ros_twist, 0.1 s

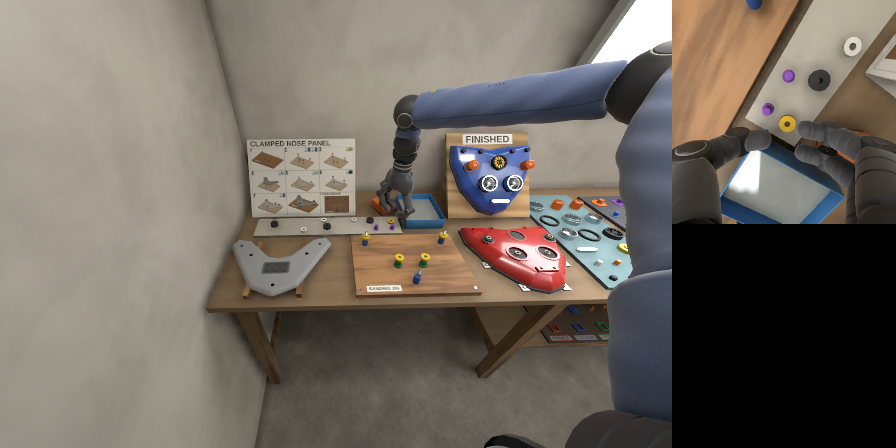R 812 -353 63, 0 0 -100, 93 36 0, 29, tips 0 -27 159, 15 24 160, -15 25 160. Base. Camera 141 -21 600, 76 -13 -64, -17 -99 0

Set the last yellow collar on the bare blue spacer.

twist: {linear: {x: 0.000, y: -0.003, z: -0.104}, angular: {x: 0.00, y: 0.00, z: 0.00}}
gripper: {position: 0.028}
thumb: {thumb_x: 0.000, thumb_y: 0.000, thumb_z: 0.000}
index: {index_x: 0.000, index_y: 0.000, index_z: 0.000}
middle: {middle_x: 0.000, middle_y: 0.000, middle_z: 0.000}
cmd_vel: {linear: {x: 0.000, y: 0.000}, angular: {z: 0.00}}
